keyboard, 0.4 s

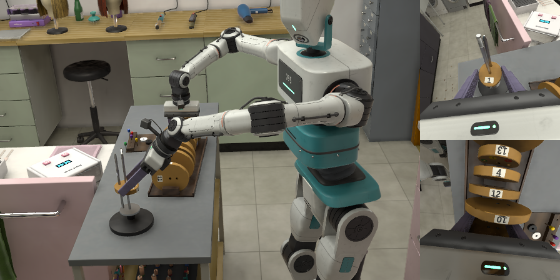R -151 961 1911, 0 100 0, -99 0 10, 75. L -298 852 1433, -70 71 8, 12 1 99, 66. Base. Camera 994, -2 45 89, 100 6 0

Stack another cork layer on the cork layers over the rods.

R> x12 L> f61 x12
